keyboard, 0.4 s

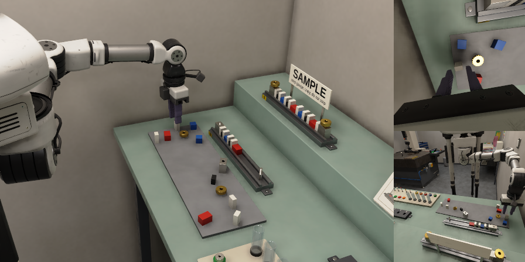R -62 695 1230, 1 100 1, 46 0 -89, 32. Base. Camera 751, 1 52 85, 100 -1 0

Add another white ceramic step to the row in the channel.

> f20
